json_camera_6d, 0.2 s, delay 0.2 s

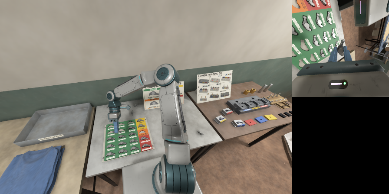R -189 214 659, 5 99 10, 6 10 -99, 19. Base. Camera 789, 0 -73 -68
{"arm": {"position": [-0.189, 0.214, 0.659], "rotation": [0.997, -0.054, 0.052, 0.057, 0.102, -0.993], "gripper": 0.019}, "base": [0.000, 0.000, 0.000]}

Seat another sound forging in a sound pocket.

{"arm": {"position": [-0.201, 0.223, 0.742], "rotation": [0.989, -0.086, 0.118, 0.142, 0.394, -0.908], "gripper": 0.000}, "base": [0.000, 0.000, 0.000]}
